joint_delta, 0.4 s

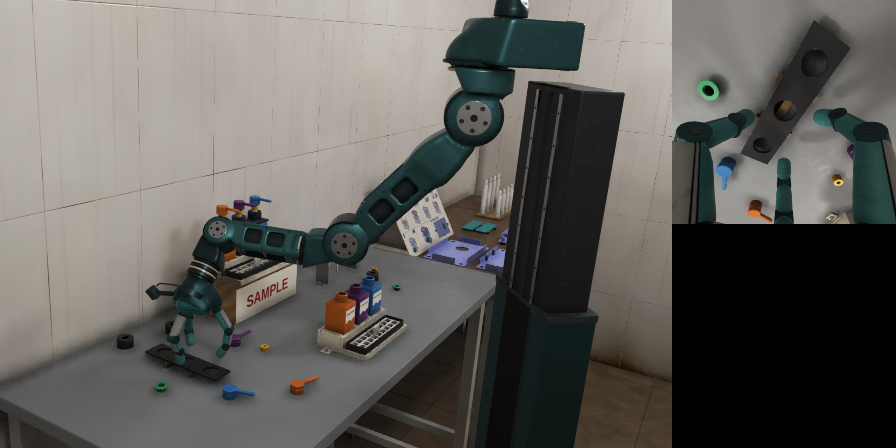R joints 20 34 60 37 -78 110, 579 -116 45, 0 0 -100, -69 -73 0, 78, tips 0 -47 152, 41 24 152, -41 24 152. Torso joints 778. Base. Camera 585 1198 702, -20 -94 -28, -98 19 6

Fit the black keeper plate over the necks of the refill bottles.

R509547423506518472501t500499500i500500500m500500500 B500500500
